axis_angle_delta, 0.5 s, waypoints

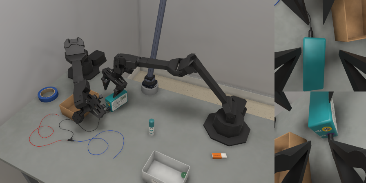R 302 -111 73, -70 -14 -70, 18 91 -36, 32. L 230 -101 110, 20 -22 -96, -24 -96 17, 66. Camera 915 533 903, -63 -43 -65, -54 84 -3

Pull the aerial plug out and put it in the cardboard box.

right position: -1.3 0.9 -3.2; rotation: -0.79 -0.46 -0.40 3.2; gripper: 3.2
left position: -1.2 0.8 -5.9; rotation: 0.92 0.39 0.08 12.3; gripper: 5.7
